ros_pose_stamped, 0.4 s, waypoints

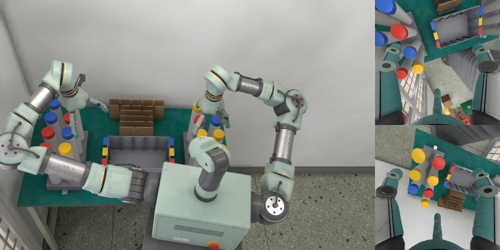R 383 8 1183, 0 0 -100, 0 100 0, 142, tips 0 -82 147, 71 41 147, -71 41 147. L 319 462 1177, 9 -18 -98, 42 -89 20, 142, tips 0 82 147, 71 -41 147, -71 -41 147. Base. Camera -455 117 2264, 60 -3 -80, 11 -99 12
right_pose: {position: {x: 0.3830, y: 0.0081, z: 1.1832}, orientation: {x: -0.001, y: -1.000, z: 0.000, w: 0.002}}
right_gripper: {position: 0.1421}
right_thumb: {thumb_x: 0.0000, thumb_y: -0.0818, thumb_z: 0.1467}
right_index: {index_x: 0.0707, index_y: 0.0408, index_z: 0.1467}
right_middle: {middle_x: -0.0707, middle_y: 0.0408, middle_z: 0.1467}
left_pose: {position: {x: 0.3186, y: 0.4616, z: 1.1770}, orientation: {x: 0.971, y: 0.216, z: 0.025, w: 0.097}}
left_gripper: {position: 0.1421}
left_thumb: {thumb_x: 0.0000, thumb_y: 0.0820, thumb_z: 0.1466}
left_index: {index_x: 0.0711, index_y: -0.0411, index_z: 0.1465}
left_middle: {middle_x: -0.0711, middle_y: -0.0410, middle_z: 0.1465}
base: {forward: 0.0000, left: 0.0000, turn_left: 0.000}

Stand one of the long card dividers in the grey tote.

right_pose: {position: {x: 0.3834, y: 0.0081, z: 1.1830}, orientation: {x: -0.001, y: -1.000, z: 0.001, w: 0.002}}
left_pose: {position: {x: 0.3161, y: 0.4594, z: 1.1570}, orientation: {x: 0.935, y: 0.313, z: 0.012, w: 0.164}}
